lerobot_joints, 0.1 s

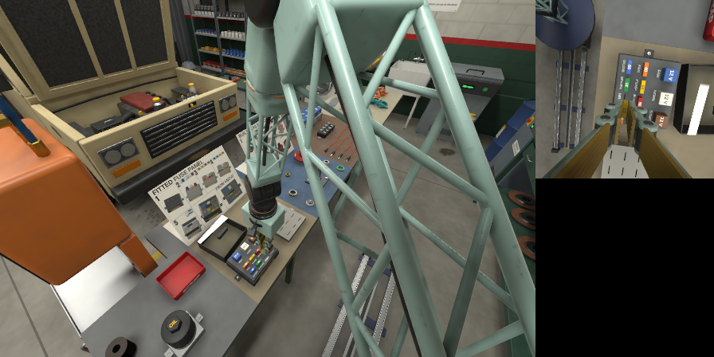R joints -56 44 122 -3 13 59, 393 531 118, 2 1 -100, -1 100 1, 7. Torso joints 295. Camera 46 259 872, 60 44 -67, 59 -80 0
{"j1.pos": -56.0, "j2.pos": 43.8, "j3.pos": 122.3, "j4.pos": -3.5, "j5.pos": 13.0, "j6.pos": 58.9, "grip.pos": 4, "t1.pos": 295.0}

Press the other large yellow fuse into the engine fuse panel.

{"j1.pos": -55.9, "j2.pos": 45.8, "j3.pos": 122.0, "j4.pos": -0.3, "j5.pos": 12.2, "j6.pos": 55.8, "grip.pos": 0, "t1.pos": 294.8}
